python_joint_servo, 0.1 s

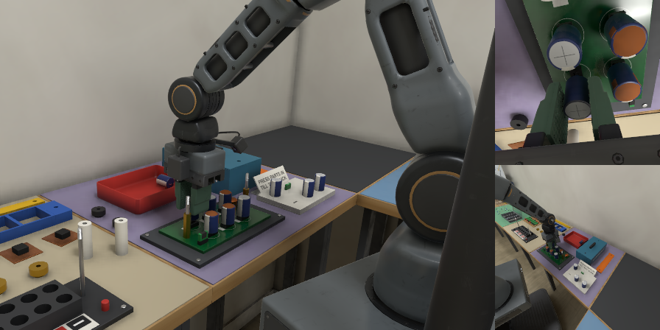R joints -25 19 118 0 43 99, 418 166 59, 1 0 -100, -96 -28 -1, 24. Torso joints 421. Base. Camera -208 537 378, 75 -58 -32, -59 -80 7
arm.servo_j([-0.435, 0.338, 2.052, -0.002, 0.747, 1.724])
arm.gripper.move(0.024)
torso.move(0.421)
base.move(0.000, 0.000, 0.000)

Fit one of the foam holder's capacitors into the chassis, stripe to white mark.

arm.servo_j([-0.435, 0.354, 2.056, -0.002, 0.728, 1.724])
arm.gripper.move(0.000)
